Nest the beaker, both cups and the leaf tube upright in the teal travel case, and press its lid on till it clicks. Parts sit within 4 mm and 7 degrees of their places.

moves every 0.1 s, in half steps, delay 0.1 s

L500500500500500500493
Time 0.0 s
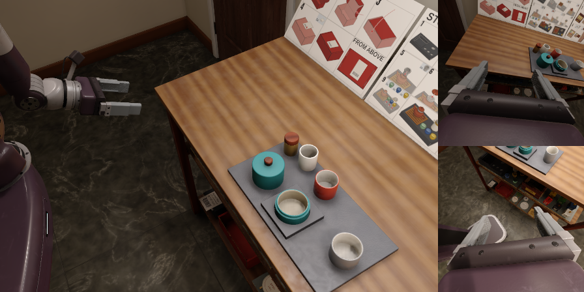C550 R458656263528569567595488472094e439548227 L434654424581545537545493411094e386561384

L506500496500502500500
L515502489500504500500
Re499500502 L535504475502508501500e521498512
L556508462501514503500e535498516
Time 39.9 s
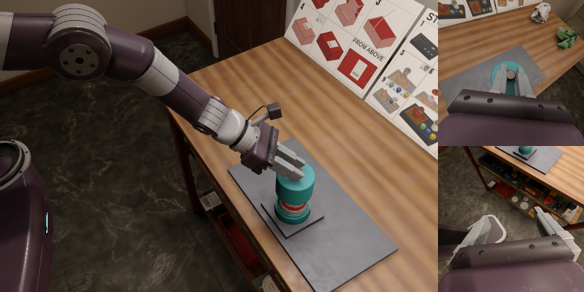C550 R459656263528569567595488472094e438548227 L530665368578560482479498402021e441578367

L498534499
L496540500
L496540500
L497532501
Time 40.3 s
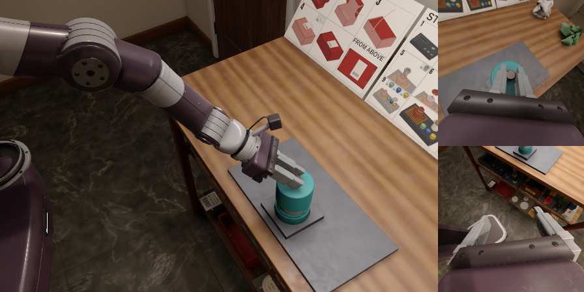C550 R459656263528569567595488472094e438548227 L530674368578560482479498402021e443585368

L497522501
L497512501
L497508501
L498504499
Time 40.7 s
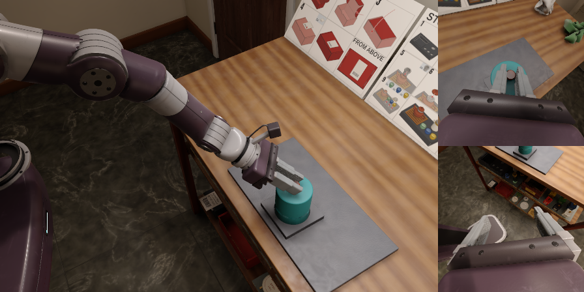C550 R459656263528569567595488472094e438548227 L530678368578560482479498402021e444589368

hold
L497500501
hold
hold
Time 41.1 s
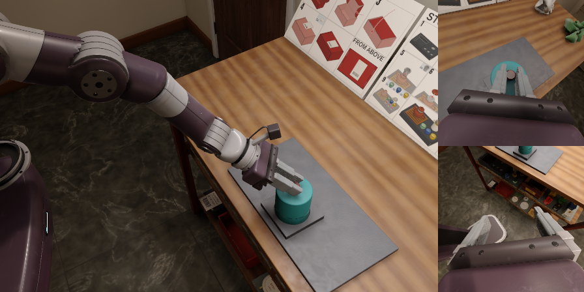C550 R459656263528569567595488472094e438548227 L530679368578560482479498402021e444589368

hold
L498502499
L498506499
L497508501
L497512501
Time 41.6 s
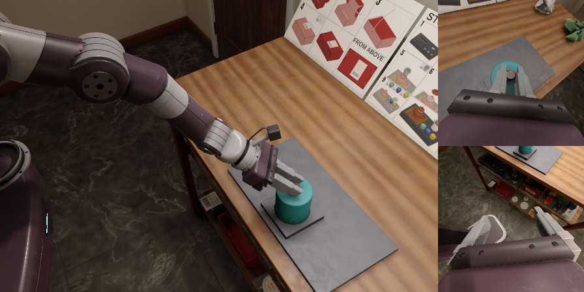C550 R459656263528569567595488472094e438548227 L531679368579559482479499402021e444590368

L497516501
L496520500
hold
L497518501
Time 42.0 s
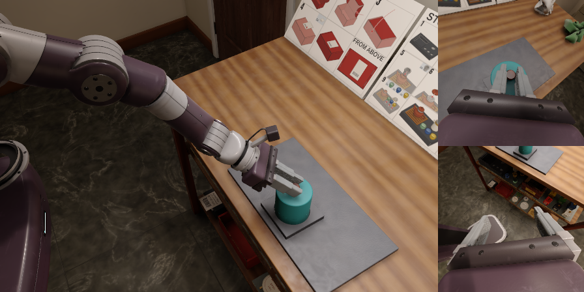C550 R458656262528568567595488472094e439548227 L530680368579558482479499402021e444591368

L497510501
L497502501
L497496501
L497490501
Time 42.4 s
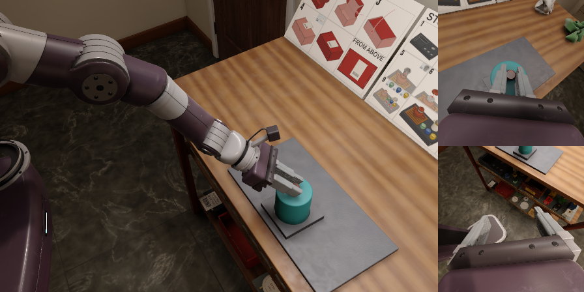C550 R459656263528569567595488472094e439548227 L531680368578559482479498402021e444590368

L497488501
L497486501501500498500
L498488499
L498492499
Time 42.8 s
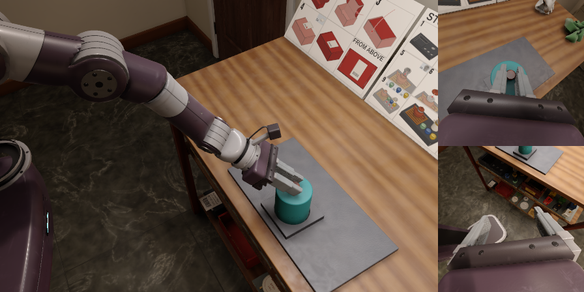C550 R459656263528569567595488472094e438548227 L530678368578560482479499402021e443589368

hold
hold
hold
L497500501
L497504501
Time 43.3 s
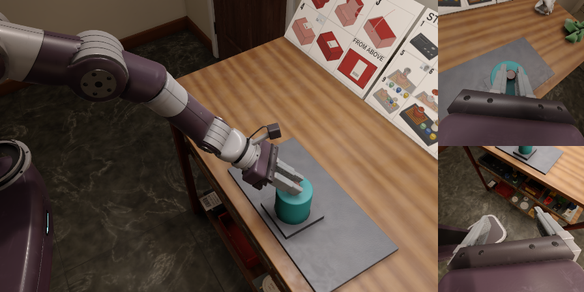C550 R459656263528569567595488472094e438548227 L531678368578559482479499402021e443589368

L497504501
L497502501500500500539
hold
hold
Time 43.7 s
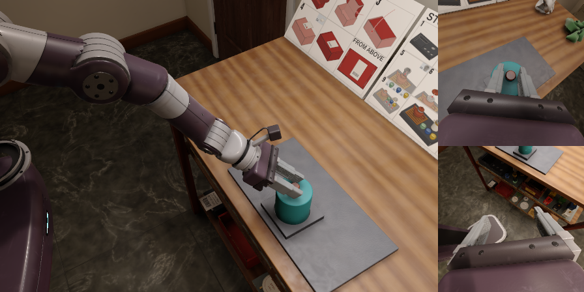C550 R459656263528569567595488472094e438548227 L531679368578559482479499402060e444590368

hold
L498498499
L498490499
L496476500
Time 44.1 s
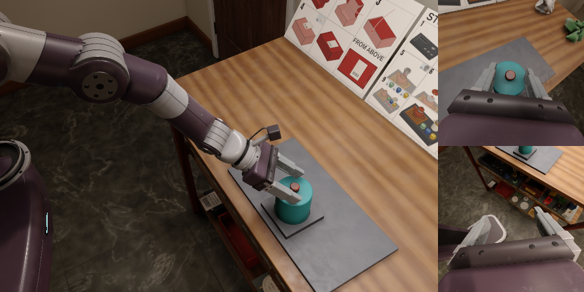C550 R459656263528569567595488472094e438548227 L531679368578559482479499402060e444589368

L484458502
L469446507
L446446511
L427452512
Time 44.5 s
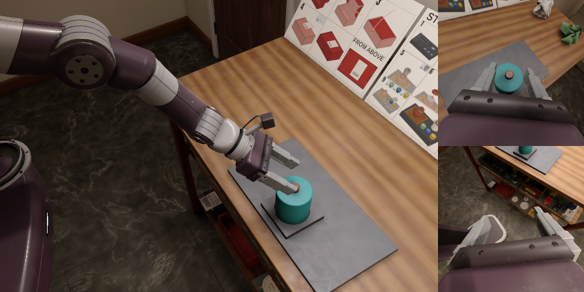C550 R459656263528569567595488472094e438548227 L522667370579559483479499402060e438579368

L414462516
L410472517
L410476517
L410478517
